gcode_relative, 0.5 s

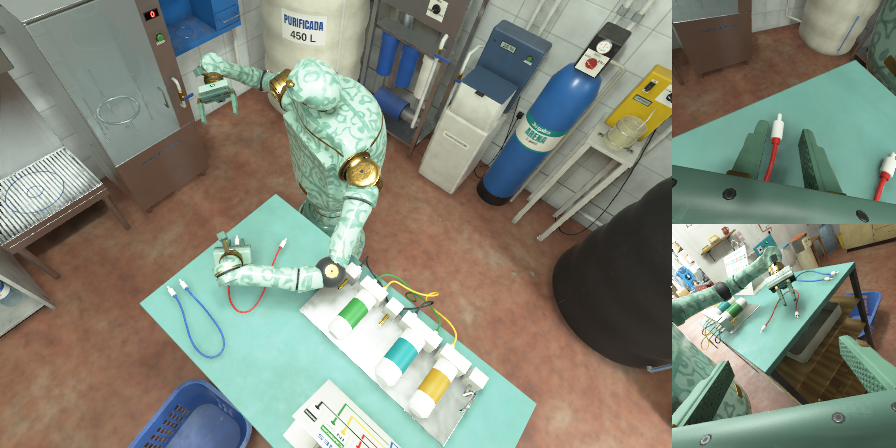R 332 -286 217, 33 89 -31, 86 -41 -29, 110. L 496 121 62, -36 -70 -61, -89 46 0, 33. Base. Camera 636 741 1186, -36 -38 -85, -82 56 9

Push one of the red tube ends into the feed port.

T2 G91 G1 X-8.0 Y-22.1 Z-34.9 A-0.7 B0.1 C1.3 S32.7
